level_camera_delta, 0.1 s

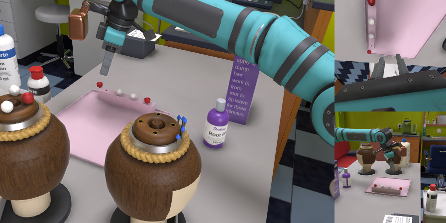R -134 394 810, -28 96 -1, 4 0 -100, 32. Camera 549, 5 54 84, 100 -8 0

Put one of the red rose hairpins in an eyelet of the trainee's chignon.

R477532564500506505500
